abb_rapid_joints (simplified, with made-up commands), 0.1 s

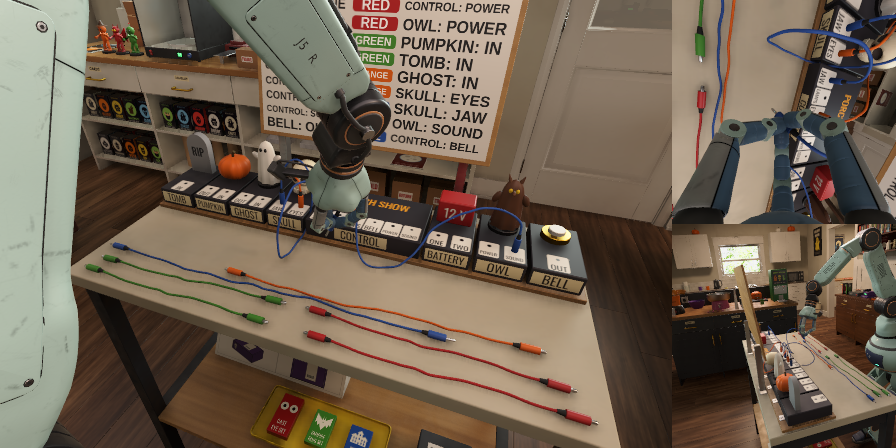R joints 12 7 118 39 32 -29, 466 -23 127, 37 23 -90, 91 -28 30, 1, tips 0 -6 141, 10 1 143, -10 2 143. Torso joints 200. Base. Camera -41 -224 491, 77 30 -56, 36 -93 0
MoveAbsJ [12.0,7.1,117.5,39.2,32.1,-28.8], v10, fine, tool0;
g_MoveTo 1.3;
Set_thumb [0.0,-5.6,141.1];
Set_index [10.1,1.4,143.3];
Set_middle [-9.9,2.2,143.3];
Set_torso [200.0];
Set_base [0.0,0.0,0.0];

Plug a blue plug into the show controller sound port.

MoveAbsJ [17.1,6.6,120.8,55.5,27.0,-58.8], v800, fine, tool0;
g_MoveTo 0.0;
Set_thumb [0.0,1.4,136.6];
Set_index [-8.9,-3.6,131.3];
Set_middle [8.9,-2.7,132.1];
Set_base [0.1,-0.1,0.0];
